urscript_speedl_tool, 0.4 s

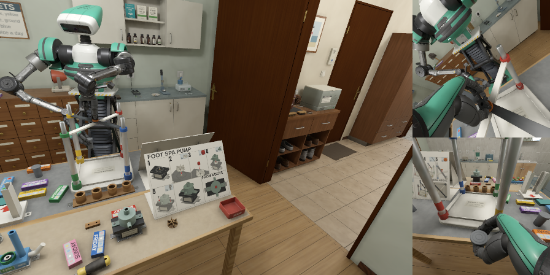R -698 675 1186, 55 82 17, 28 0 -96, 20, tips 15 27 124, 24 62 126, 6 63 125, -10 43 56, -22 42 51. L -534 412 1000, 0 100 0, 47 0 -88, 23, tips 15 -28 124, 23 -66 125, 7 -65 125, -10 -43 56, -22 -41 51. Base. Camera 772, 4 44 90, 100 -8 0

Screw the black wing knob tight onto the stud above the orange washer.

speedl(in_tool([0.000, 0.000, 0.000, 0.00, 0.00, 0.00]), a=5) # right
rq_move(242) # right
set_thumb([0.000, 0.000, 0.000]) # right
set_index([0.000, 0.000, 0.000]) # right
set_middle([0.000, 0.000, 0.000]) # right
set_ring([0.000, 0.000, 0.000]) # right
set_little([0.000, 0.000, 0.000]) # right
speedl(in_tool([0.000, 0.000, 0.000, 0.00, 0.00, 0.00]), a=5) # left
rq_move(149) # left
set_thumb([-0.001, 0.029, 0.001]) # left
set_index([0.000, -0.027, 0.000]) # left
set_middle([0.001, -0.034, 0.001]) # left
set_ring([0.000, 0.006, 0.011]) # left
set_little([-0.001, 0.000, 0.005]) # left
set_base([0.000, 0.000, 0.000])
